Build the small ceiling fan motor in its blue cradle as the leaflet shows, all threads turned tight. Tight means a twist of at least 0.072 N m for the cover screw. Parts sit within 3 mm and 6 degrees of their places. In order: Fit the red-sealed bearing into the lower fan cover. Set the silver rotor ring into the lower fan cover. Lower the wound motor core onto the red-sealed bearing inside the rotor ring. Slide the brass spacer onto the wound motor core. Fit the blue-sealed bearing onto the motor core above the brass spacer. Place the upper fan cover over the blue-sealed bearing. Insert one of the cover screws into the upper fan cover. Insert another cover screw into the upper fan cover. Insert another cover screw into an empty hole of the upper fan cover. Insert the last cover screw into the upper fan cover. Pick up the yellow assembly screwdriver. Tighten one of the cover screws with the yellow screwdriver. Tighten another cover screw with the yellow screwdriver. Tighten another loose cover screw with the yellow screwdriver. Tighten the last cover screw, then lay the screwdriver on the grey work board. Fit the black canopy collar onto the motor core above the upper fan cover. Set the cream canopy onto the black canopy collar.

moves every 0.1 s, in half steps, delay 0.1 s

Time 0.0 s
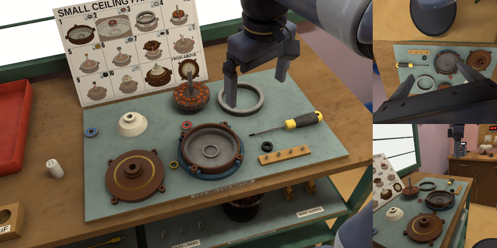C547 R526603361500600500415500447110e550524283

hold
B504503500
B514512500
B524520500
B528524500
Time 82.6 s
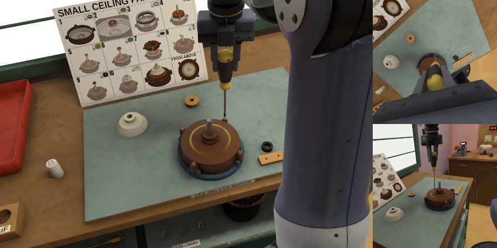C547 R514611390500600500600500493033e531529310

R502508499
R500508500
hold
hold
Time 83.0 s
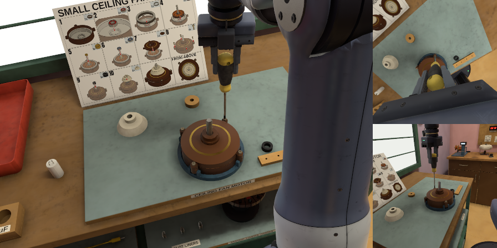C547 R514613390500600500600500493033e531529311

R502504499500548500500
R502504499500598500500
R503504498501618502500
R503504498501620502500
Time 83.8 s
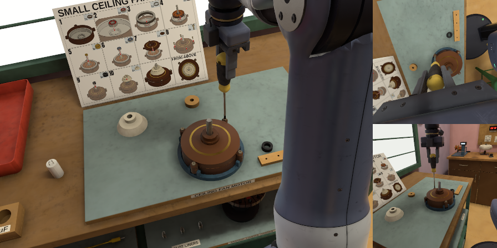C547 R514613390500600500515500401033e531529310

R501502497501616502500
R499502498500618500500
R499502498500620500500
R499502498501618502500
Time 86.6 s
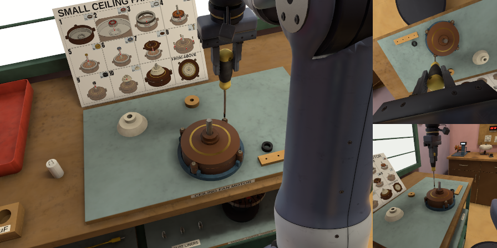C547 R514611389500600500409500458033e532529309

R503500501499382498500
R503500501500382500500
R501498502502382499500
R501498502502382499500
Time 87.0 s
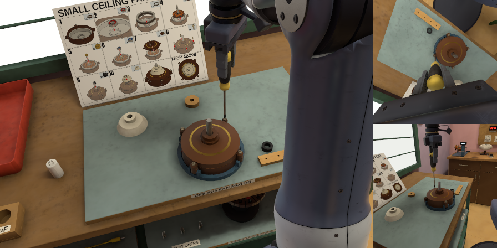C547 R514611389500600500476500403033e532529310

R500498500500382500500
R501498502500382500500
R499500503500382500500
R498500501500384500500
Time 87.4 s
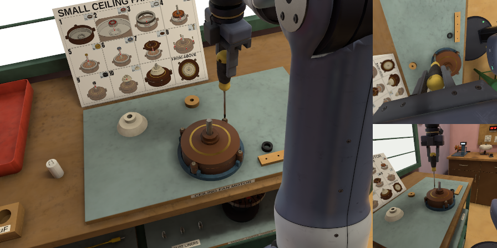C547 R514611390500600500559500420033e531529310

R497498499502380499500
R499498498502388499500
R500504500500430500500
R500508500
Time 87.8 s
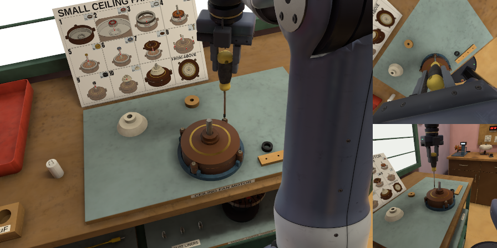C547 R514611390500600501598500482033e531529310

R502506499500496500500
R501504497
hold
hold
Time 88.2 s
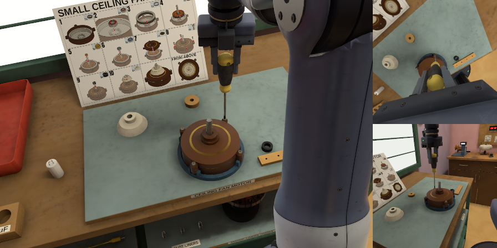C547 R514613390500600500600500494033e531529311

hold
R502502499500550500500
R503502501500600500500
R503502501499616503500
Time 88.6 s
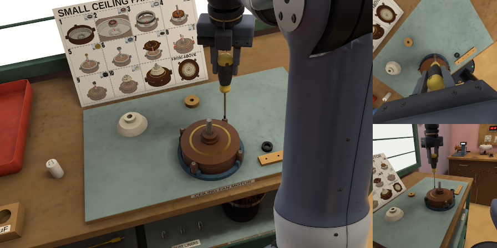C547 R514613390500600500591500458033e531529311

R503502498501616502500
R503502498500618500500
R502502499500620500500
R502502499501622502500
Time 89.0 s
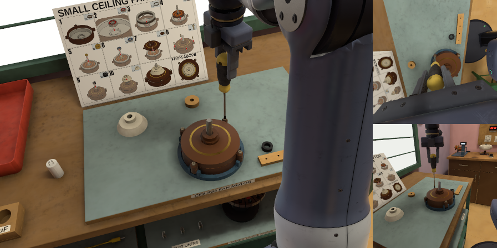C547 R514613390500600500527500404033e531529311

R501502497501620502500
R501502497501618502500
R501502497501618502500
R499502498501620502500
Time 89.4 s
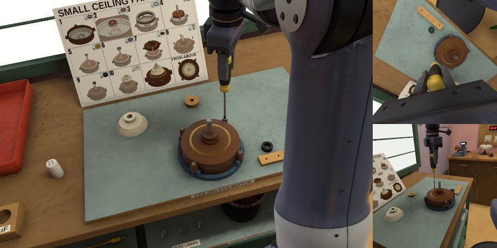C547 R514613389500600500442500418033e532529310

R499502498500620500500
R499502498498620501500
R499502498501618502500
R499502498501618502500
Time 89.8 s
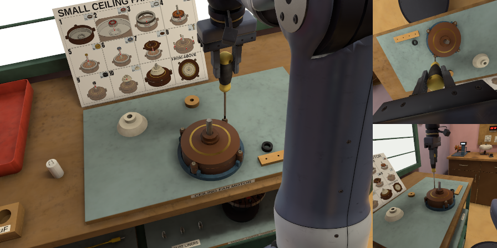C547 R514613389500600500400500494033e531529310

R498502501500620500500
R498502501498620501500
R498502501501618502500
R498502501501618502500
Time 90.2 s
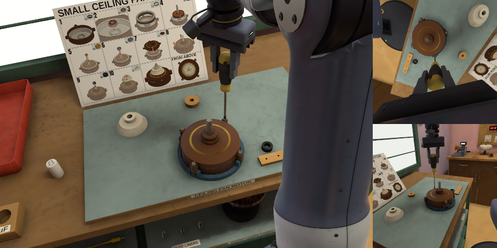C547 R513613389500600500433500574033e531529310

R499502503500618500500
R499502503500618500500
R501500502501610502500
R500494500501570502500
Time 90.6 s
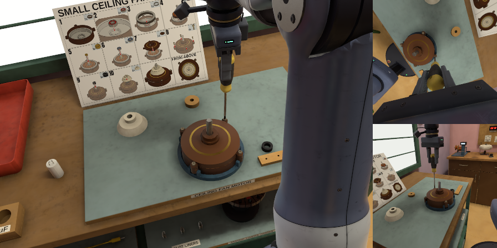C547 R513613389500600500512500599033e531529311

R502486499500518500500
R501488497500454500500
R501494497500406500500
R501498497500386500500
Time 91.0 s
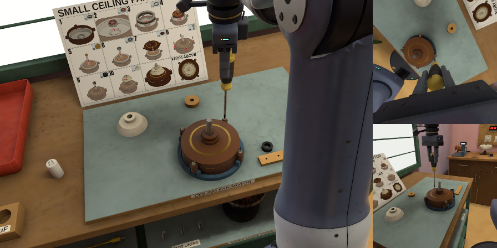C547 R513611389500600500498500600033e531529310

R502500496500384500500
R503500498500382500500
R503498498502382499500
R503498498501382497500
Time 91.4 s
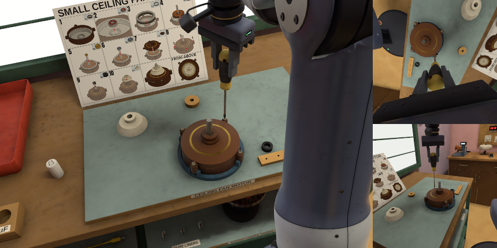C547 R513611389499600500415499553033e532529309

R503500498499382498500
R503500501499382498500
R503498501500384500500
R503498501500380500500
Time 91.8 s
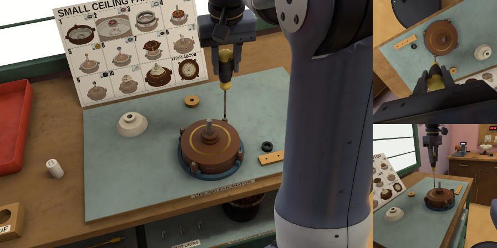C547 R514611389500600500405500468033e532529310

R503500501500382500500
R503500501500384500500
R503498501502384499500
R501498502502382499500
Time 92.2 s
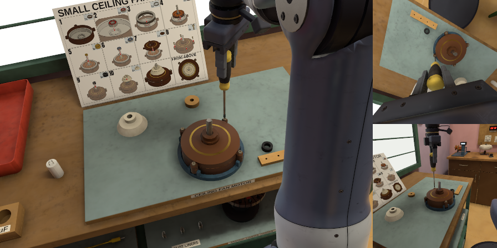C547 R514611389500600500455500411033e532529310

R501500502499382498500
R501500502499382498500
R498498501500382500500
R498498501500384500500
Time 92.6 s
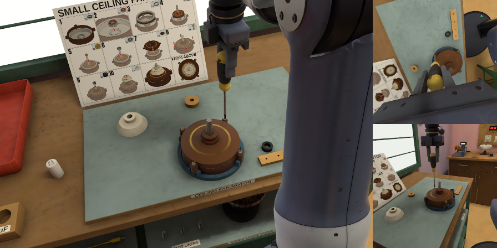C547 R514612390500600500541500409033e531529311

R498498501502382499500
R498498501502382499500
R499500498500388500500
R499504498500430500500
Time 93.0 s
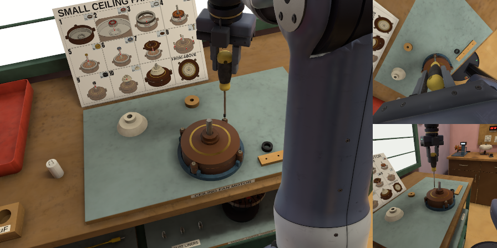C547 R514612390500600500599500483033e531529311

R502506499500478500500
R502506499
R502506499500500500500
hold
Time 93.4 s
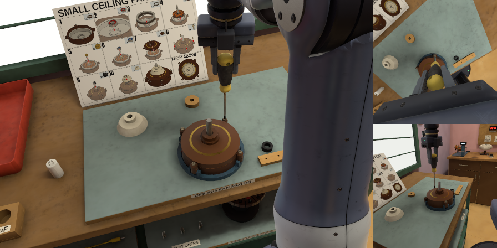C547 R514613390500600500600500493033e531529311

hold
R502502499500550500500
R502502499500598500500
R503502498501616502500
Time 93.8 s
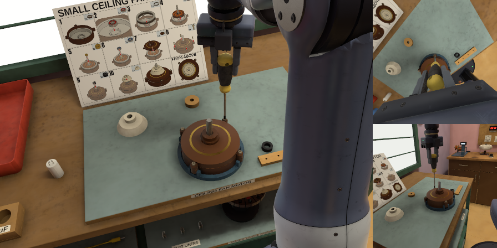C547 R514613390500600500591500459033e531529311

R503502498501618502500
R503502498498620501500
R502502499498620501500
R501502497500620500500
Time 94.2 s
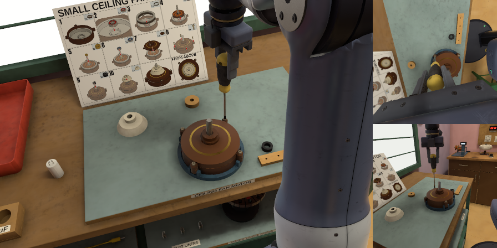C547 R514613390500600500526500403033e531529311

R501502497500618500500
R501502497501618502500
R501502497501620502500
R499502498500620500500
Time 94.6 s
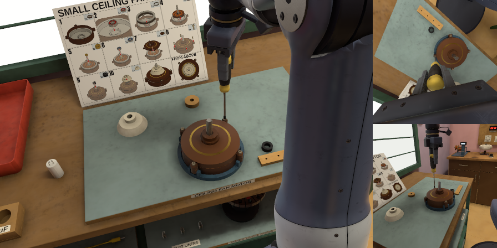C547 R514613389500600500441500419033e531529310

R499502498500618500500
R499502498501618502500
R499502498501616502500
R497502499500620500500
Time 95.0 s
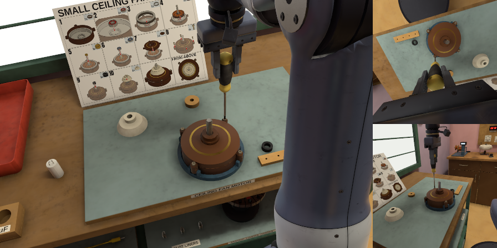C547 R514613389500600500400500494033e531529310

R497502499500620500500
R500502500501618502500
R500502500501618502500
R498502501500618500500
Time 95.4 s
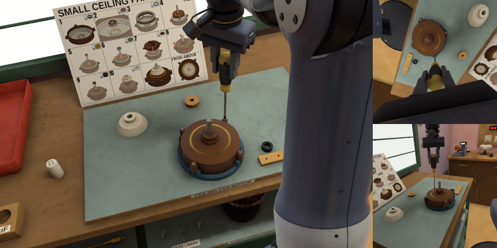C547 R513613389500600500433500574033e531529310

R499502503500618500500
R499502503500620500500
R501500502501612502500
R500494500501568502500
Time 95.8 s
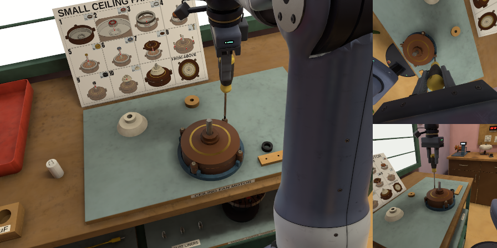C547 R513613389500600500512500599033e531529311

R500486500500516500500
R502488499500454500500
R501496497500408500500
R502498496500386500500
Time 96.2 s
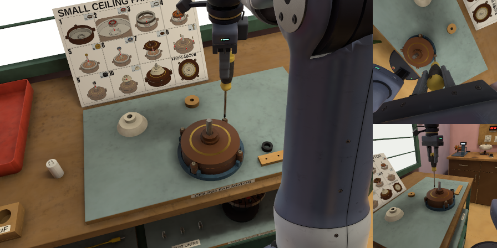C547 R513612389500600500488500599033e531529310

R502498496499382498500
R502498496499382498500
R502500499500384500500
R503500498500384500500
